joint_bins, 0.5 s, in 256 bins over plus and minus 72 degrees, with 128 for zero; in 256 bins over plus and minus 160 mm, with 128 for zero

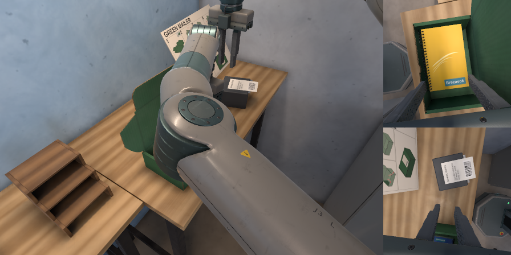R joints 128 40 -124 79 -62 88 -57, 666 -352 214, 0 0 -100, -100 4 0, 34. L joints 102 -11 -97 57 -80 98 -26, 648 -126 98, 1 17 -99, 100 -4 0, 98. Torso joints 620. Base. Camera 353 309 574, 43 -60 -67, -83 -56 -3

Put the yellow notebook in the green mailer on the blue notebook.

128 128 128 128 128 128 128 67 120 129 124 129 123 120 130 184 128 128 128 128
